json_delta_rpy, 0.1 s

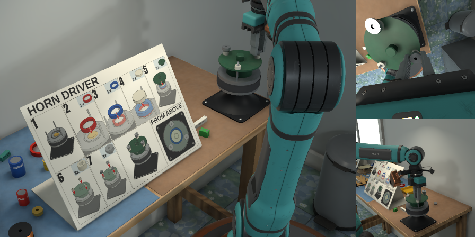R 352 -238 182, 0 0 -100, 5 -100 0, 24. Base. Camera -501 712 818, 65 -50 -58, -61 -79 0

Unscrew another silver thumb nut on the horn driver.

{"arm": {"rotation": {"roll": 0.0, "pitch": 0.0, "yaw": 12.2}, "grip": 0.11}}
